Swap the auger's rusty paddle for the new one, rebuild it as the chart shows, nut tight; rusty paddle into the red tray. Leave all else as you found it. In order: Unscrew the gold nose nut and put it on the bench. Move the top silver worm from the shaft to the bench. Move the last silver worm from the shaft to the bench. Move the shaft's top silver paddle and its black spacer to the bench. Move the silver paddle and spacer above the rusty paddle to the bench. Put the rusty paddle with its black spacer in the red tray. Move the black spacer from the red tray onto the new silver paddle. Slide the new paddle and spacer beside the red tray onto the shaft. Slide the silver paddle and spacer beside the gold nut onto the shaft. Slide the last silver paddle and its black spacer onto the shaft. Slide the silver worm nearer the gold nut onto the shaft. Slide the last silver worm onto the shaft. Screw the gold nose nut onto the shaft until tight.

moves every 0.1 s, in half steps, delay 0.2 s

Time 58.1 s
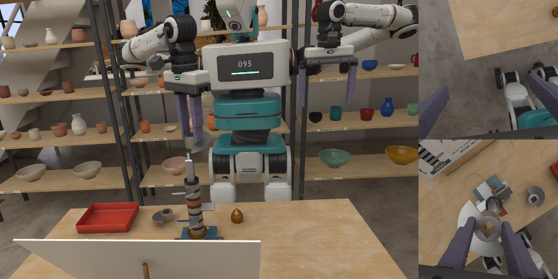C521 R488564420500600500434500575041e441511477 L588560466500600500401500513128e657504492

R545578494e520532483
R542592496e517538485
R540596497e520542483
R542596496e525548483
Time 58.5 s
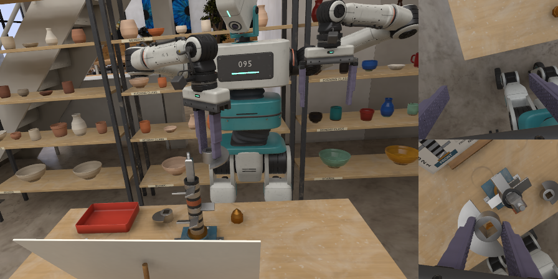C521 R498580419500600500434500575041e446518473 L588560466500600500401500513128e657504492

R540596497e529548482
R540596497e531550486
R539596495e534548487
R539596495e537548492
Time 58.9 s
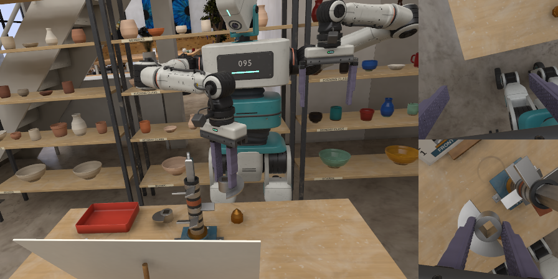C521 R506599418500600500434499575041e451526470 L588560466500600500401500513128e657503492

R539594495e543552493
R537596496e543556498
R528592497e541552499
R521582497e536544502
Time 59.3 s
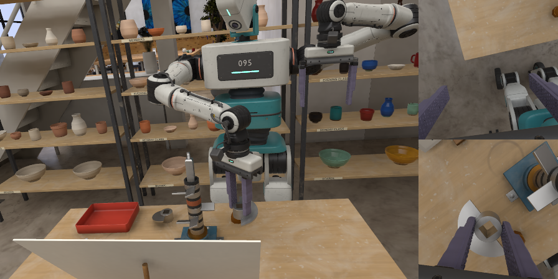C521 R514621417500600500434499575041e460537468 L588560466500600500401500513128e657503492

R511564498e525536503
R504546500e515528505
R500530500e508516502
R500518500
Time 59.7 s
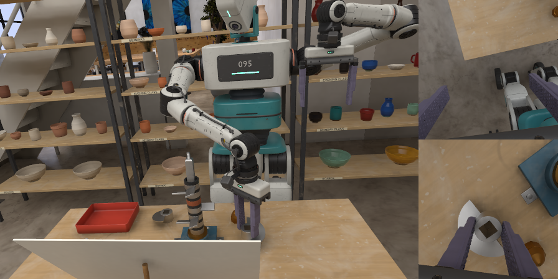C521 R518638416500600500434500575041e468547468 L588560466500600500401500513128e657504492

R500508500
hold
hold
R501502502500500500524
hold
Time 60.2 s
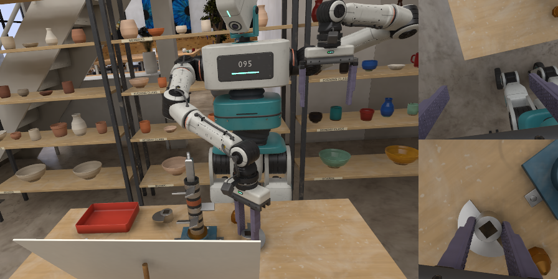C521 R518642416500600500434500575041e470550469 L588560466500600500401500513128e657504492

hold
hold
R500500500
hold
R497496499
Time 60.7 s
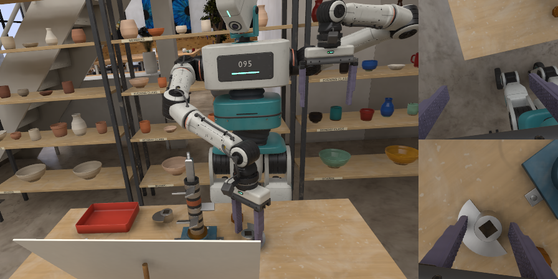C521 R518642417500600500434500575065e470550469 L588560466500600500401500513128e657504492

R493486504
R486470508
R476450514500496500500
R466432521502492499500
R458418527502488499500e431448506
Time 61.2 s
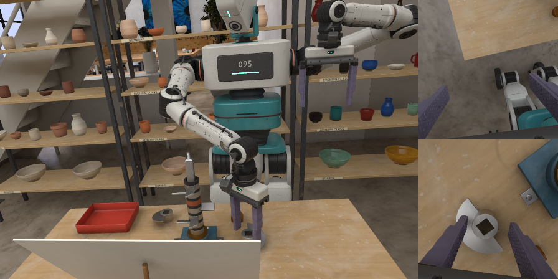C521 R516637418500600499433500574065e463546468 L588560466500600500401500513128e657504492

R455410530500484500500e430442512
R453410531501480502500e438442514
R452412529503476501500
R448418526503470501500
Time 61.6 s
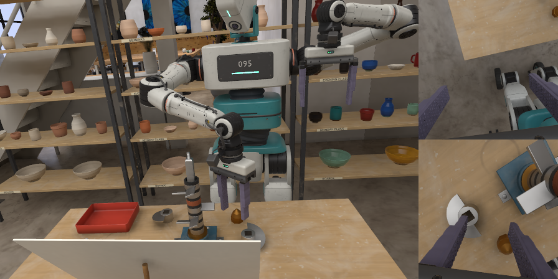C521 R507619424500600499426501567065e448534471 L588560466500600500401500513128e657504492

R442428523503468501500
R437450519503466501500
R436470513503468501500
R443482499503474501500
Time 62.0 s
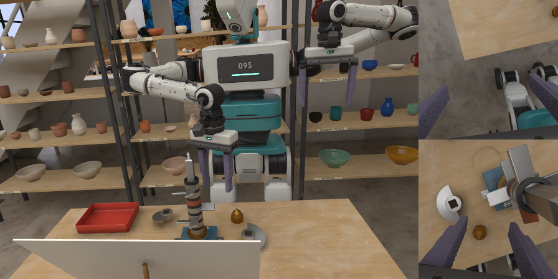C521 R495602429500600499413501549065e435527477 L588560466500600500401500513128e657505492

R457488484502480499500e485492509
R469492467500488500500e500490500
R476498461500494500500
R487502466
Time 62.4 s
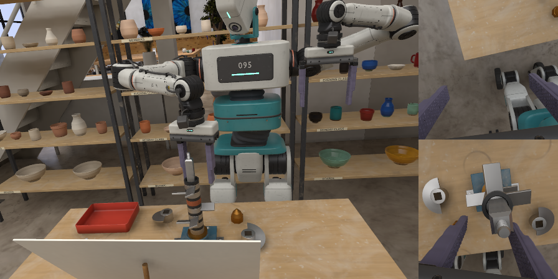C521 R484598427501600500405501532065e431525480 L588559466500600500401500513128e657503492

R492500475
R495502487
hold
hold
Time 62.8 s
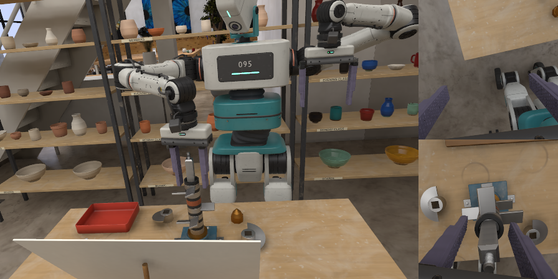C521 R481598421501600500405501530065e433526479 L588560466500600500401500513128e657504492

R500500500498500501464
hold
hold
hold
